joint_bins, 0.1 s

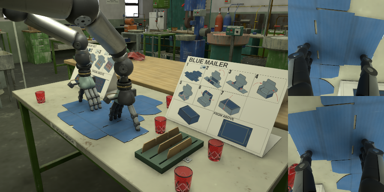R joints 83 7 -125 48 -57 17 49, 645 -140 798, 0 0 -100, 1 100 0, 126, tips 0 -76 145, 23 74 147, 0 74 147, -23 74 147. L joints 83 10 -126 51 -55 16 48, 644 163 797, 1 -1 -100, 0 100 -1, 126, tips 0 77 144, 23 -74 146, 0 -74 146, -23 -74 146. Torso joints 792. Base. Camera 98 -823 1220, 65 68 -33, 72 -69 -1

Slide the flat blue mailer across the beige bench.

128 128 128 127 128 128 128 255 128 128 128 128 128 128 128 128 128 128 128 128 128 128 128 127 128 129 128 255 128 128 128 128 128 128 128 128 128 128 128 128 128 128 128 128
